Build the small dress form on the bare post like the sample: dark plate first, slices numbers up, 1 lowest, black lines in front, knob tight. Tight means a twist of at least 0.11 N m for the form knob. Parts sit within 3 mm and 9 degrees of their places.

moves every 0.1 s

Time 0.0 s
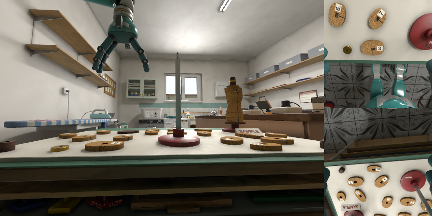C495 R554444281500600501400500498126t500425646i512574647m488574647e608415239 L469460335500600500600500502126t500575645i512426647m488426647e413425291 E499495

hold
R500498500e498497497 L500498500
R500493499e495489490 L500492499e500502505
R500486498e493480485 L500485499e500501508
R500480499501500500500e492474484 L500480500501500500500e501495506
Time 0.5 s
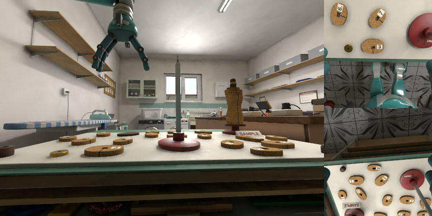C495 R554443281500600501400500498126t500425646i512574647m488574647e606413235 L469459334500600500600500502126t500575645i512426647m488426647e413428292 E499495

R500475500e491473487 L500475499e503489504
R500474499e493475493 L500474499e504487503
R500476499e497478497 L500475500e504486502
R500478500e498479498 L500478500e504484501
R500481500e499480497 L501481500e502484500
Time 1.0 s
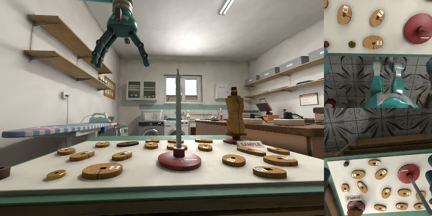C495 R553440279500600501400500497126t500425646i512574647m488574647e603411230 L469456333500600501600500502126t500575645i512426647m488426647e415431292 E499495

R500481500e499479497 L500480500e502484500
R500479500501500500500e499478497 L500478500501500500500e503483499
R500478499e499478496 L500479500e502482498
R501480499e499478496 L500480499e502482498
R501480500e499477497 L500479500e503482498
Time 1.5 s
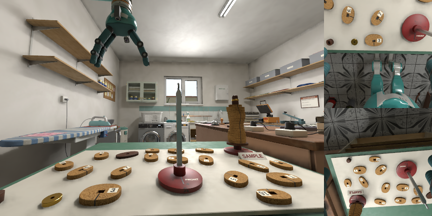C495 R554441277500600502400500498126t500425646i512574647m488574647e603412227 L469457331500600502600500502126t500575645i512426647m488426647e417435290 E499495

R500480501e498476497 L500480500e504482498
R499481501e498476497 L500483501e504483497
R500486501499500500500e499477498 L500488502499500500500e503484497
R500494502e500482499 L500495502e501489497
R500500503499500500500e500492501 L500502502499500500500
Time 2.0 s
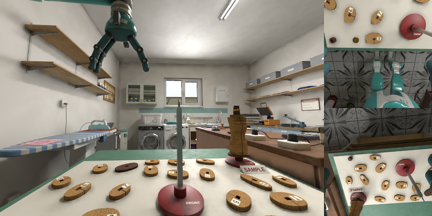C495 R553446277500600501400500497126t500425646i512574647m488574647e602412224 L469462330500600501600500502126t500575645i512426647m488426647e418438287 E499495

hold
hold
R500498499
hold
E500523
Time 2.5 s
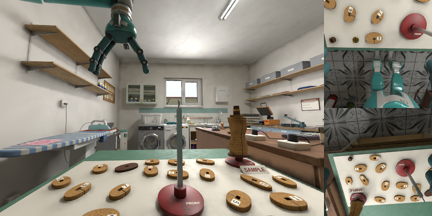C495 R554446277500600500400500497126t500425646i512574647m488574647e602411225 L469463330500600500600500502126t500575645i512426647m488426647e418438287 E499496

hold
hold
hold
hold
hold
hold
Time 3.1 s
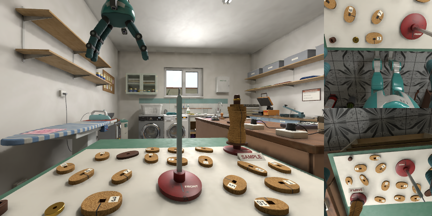C500 R554444276500600500400500497126t500425646i512574647m488574647e602409224 L469461330500600500600500502126t500575645i512426647m488426647e418437287 E499500

L502500500500500499500
L505501500500500496500
L508502499499500493500e496500499
L511503498499499490500e492499497
L515503497498498488500e491501497
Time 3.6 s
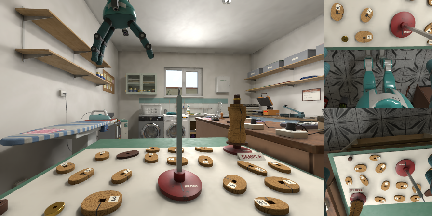C500 R554444276500600501400500497126t500425646i512574647m488574647e602409224 L474462329512599499599488503126t500575645i512426647m488426647e416437286 E499500

L518501497497498485500e490503497
L521500496496497481500e487503496
L523497495495496479500e484504494
L525492494494494476500e483502493
L525489495493491474500e480504492
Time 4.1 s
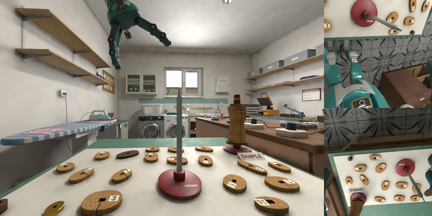C500 R554444276500600501400500497126t500425646i512574647m488574647e602409224 L487459327549587493587452514126t500575645i512426647m488426647e409438284 E499500

L524483497491489473500e480504491
L522477499489488471500e481505492
L519473503487485470500e480506491
L513470508484482469500e479505489
L506466514483480469500e479505488
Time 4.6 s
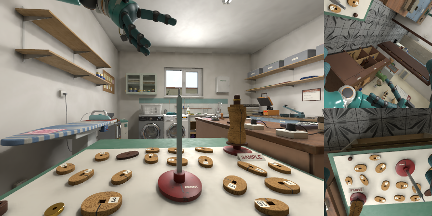C500 R554445276500600501400500497126t500425646i512574647m488574647e602409224 L498445328589546497542423549126t500575645i512426647m488426647e399441279 E499500

L498466521481478469500e479506487
L489468528480477470500e479507486
L480472534479475472500e481505486
L471477537478474473500e481505485
L463487540477474474500e482506485
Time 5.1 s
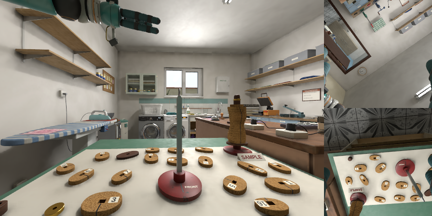C500 R554445276500600501400500497126t500425646i512574647m488574647e602409224 L488429346595500533473446580126t500575645i512426647m488426647e388443271 E499500

L457495541476474476500e483505484
L454504539476474479500e485506486
L451511534477475481500e486505486
L450519530478476483500e487504486
L452523524480478485500e489503487
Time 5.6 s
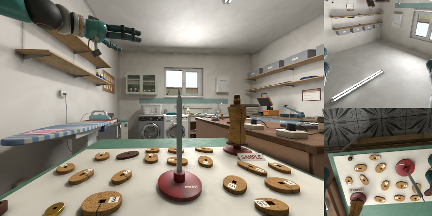C500 R554444276500600501400500497126t500425646i512574647m488574647e602409224 L464432365570492571429495570126t500575645i512426647m488426647e380446263 E499500

L455527519481480487500e490504488
L459527514482482489500e492502489
L465525508485485491500
L471523505488487493500
L478519503490490495500
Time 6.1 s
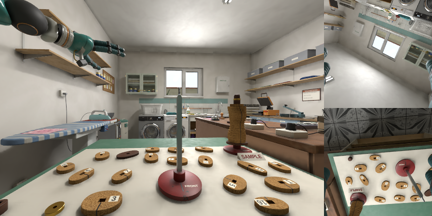C500 R554444276500600501400500497126t500425646i512574647m488574647e602409224 L441447373542506590413530539126t500575645i512426647m488426647e376447258 E499500

L485513501493493497500
L492507500496496498500
hold
hold
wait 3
L500501501
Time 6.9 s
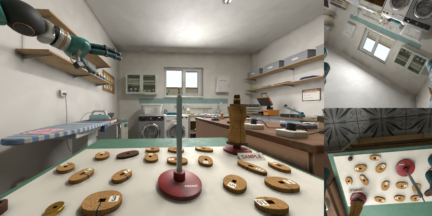C500 R554444276500600501400500497126t500425646i512574647m488574647e602409224 L438450373538510592412534533126t500575645i512426647m488426647e375447257 E499500

L499503502499498502500
L497507504497496504500e501503504
L497512505495494505500e502507508
L496518505493493507500e503507509
L495524503491492509500e504507510
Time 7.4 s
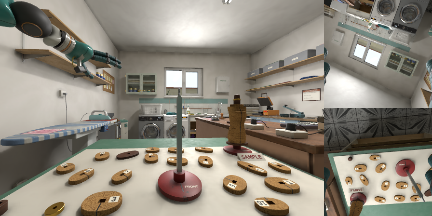C500 R554444277500600500400500497126t500425646i512574647m488574647e602409224 L436456375529519594407529523126t500575645i512426647m488426647e376449260 E499500

L495529500488493511500e504511512
L496535496484494512500e504513513
L497542490481496514500e504514513
Re500501501 L499545483478499515500e505517513
L501547475475503515500e504520512
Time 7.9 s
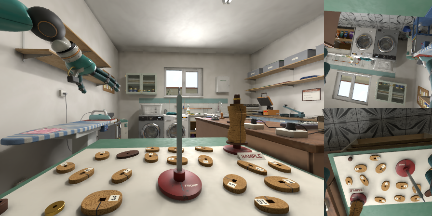C500 R554444276500600500400500497126t500425646i512574647m488574647e602410224 L434479370511557581401508508126t500575645i512426647m488426647e378457266 E499500

L503544468474507514500e504518510
L503544462473510514500e504521510
L504538459473513512500e504521509
L504533457474515510500e504521508
L503524459476516508500e504519507
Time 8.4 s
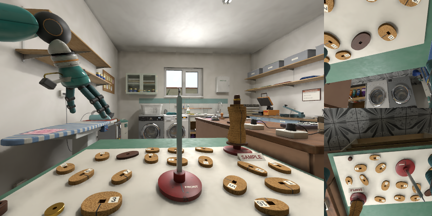C500 R554445276500600500400500497126t500425646i512574647m488574647e602409224 L436502347509590543405494531126t500575645i512426647m488426647e380468271 E499500

L501519462479516506500e503517505
L500513467483515504500e502514503
L500509474487512502500e502511502
L500506482490509501500e502508502
L499502491494505501500e502504502
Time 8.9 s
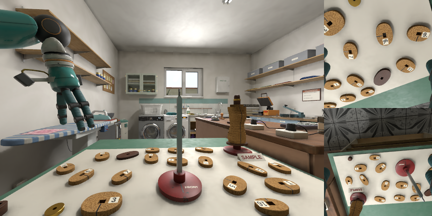C500 R554445276500600501400500497126t500425646i512574647m488574647e602409224 L436508332510598516415500553126t500575645i512426647m488426647e381475272 E499500

hold
L500500500
hold
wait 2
R499502500499499501500
R496506499496496504500
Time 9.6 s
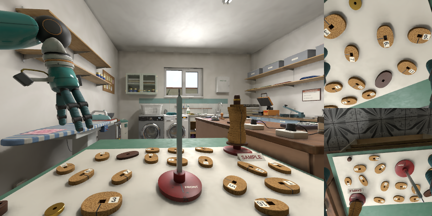C500 R553445276499600499400499496126t500425646i512574647m488574647e602410224 L436508332510598515416500554126t500575645i512426647m488426647e381476272 E499500

R492510498492493508500e502503506
R488514498489490512500e502503508
R484517498487488516500e503505512
R481518497485486521500e505507514
R478517497485486527500e507509516
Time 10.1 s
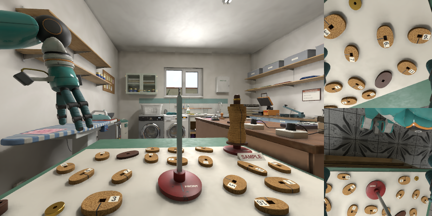C500 R544453274472592473408466478126t500425646i512574647m488574647e604411230 L436508332510598515416500554126t500575645i512426647m488426647e381476273 E499500

R476513500486488532500e508510517
R476510504487491535500e509511518
R477507510489496538500e510513518
R480503517492502539500e510515517
R484502526495508539500e511516516
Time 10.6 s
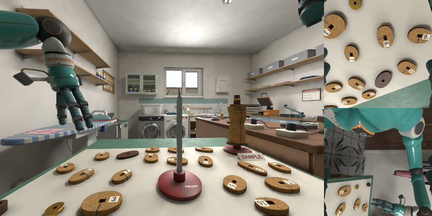C500 R531456280425548454454413483126t500425646i512574647m488574647e608418239 L436508332510598515416500554126t500575645i512426647m488426647e381476273 E499500

R490502534498513537500e511516515
R498504540500519533500e511516512
R505510544500523528500e511517510
R512514546501525522500e510516509
R517518544501526516500e510515506
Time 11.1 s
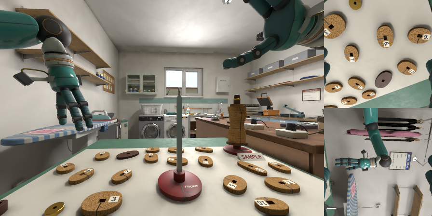C500 R531459301401503484499400490126t500425646i512574647m488574647e613426246 L436508332510598515416500554126t500575645i512426647m488426647e381476273 E499500

R519521539501525511500e509513504
R520522533501522507500e507511504
R519520527500518504500e506509503
R515518520499514502500e504507502
R510512512500509501500e503505501
